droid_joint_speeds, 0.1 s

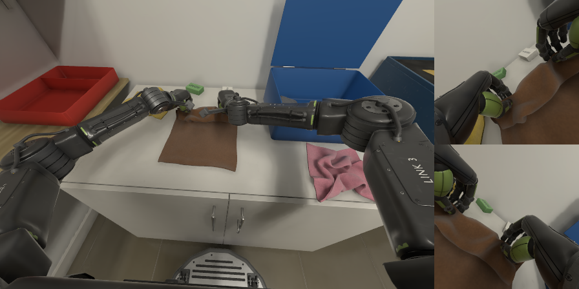R joints 90 15 -108 81 21 -50 94, 670 12 61, 47 11 -88, 86 16 48, 2, tips 18 44 121, 22 61 126, 5 60 125, -13 54 122, -27 55 109. L joints 69 38 -71 84 39 -45 45, 671 156 50, 32 -12 -94, -92 19 -34, 3, tips 16 -43 122, 20 -61 126, 4 -60 125, -13 -55 122, -28 -56 109. Torso joints 297. Base. Head 3 49. Camera 102 5 482, 66 3 -75, 5 -100 0

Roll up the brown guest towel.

[-0.05, 0.15, 0.04, 0.37, -0.37, -0.19, 0.17, 1.00, 0.000, 0.000, 0.000, 0.000, 0.000, 0.000, 0.000, 0.000, 0.000, 0.000, 0.000, 0.000, 0.000, 0.000, 0.000, -0.39, 0.16, 0.21, 0.44, -1.00, 0.16, 0.55, 1.00, 0.000, 0.000, 0.000, 0.000, 0.000, 0.000, 0.000, 0.000, 0.000, 0.000, 0.000, 0.000, 0.000, 0.000, 0.000, 0.000, 0.000, 0.000, 0.00, 0.00, 0.00]
